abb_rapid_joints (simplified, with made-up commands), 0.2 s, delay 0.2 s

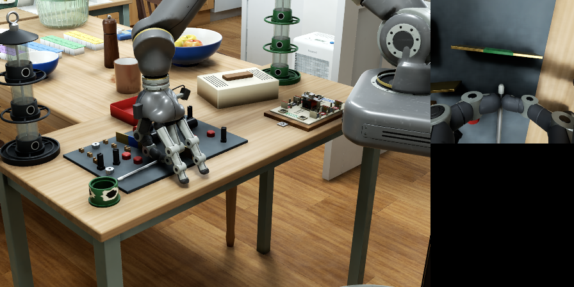R joints 14 48 38 105 -52 50 -127, 566 151 776, -4 2 -100, -93 36 4, 0, tips 0 -14 158, 30 108 170, 0 9 160, -30 105 171. Torso joints 701. Base. Camera -20 1280 1403, 34 -84 -42, -93 -37 1
MoveAbsJ [13.6,47.8,37.9,104.8,-52.2,50.5,-127.0], v10, fine, tool0;
g_MoveTo 0.0;
Set_thumb [0.0,-14.3,157.7];
Set_index [30.3,107.6,170.1];
Set_middle [0.0,8.8,159.9];
Set_ring [-30.3,105.5,171.0];
Set_torso [700.7];
Set_base [0.0,0.0,0.0];

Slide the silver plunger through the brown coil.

MoveAbsJ [19.1,38.6,37.5,112.1,-44.3,48.2,-111.8], v300, fine, tool0;
Set_thumb [0.0,-6.3,153.9];
Set_index [30.3,101.1,173.5];
Set_middle [0.0,-4.4,153.1];
Set_ring [-30.3,98.3,174.5];
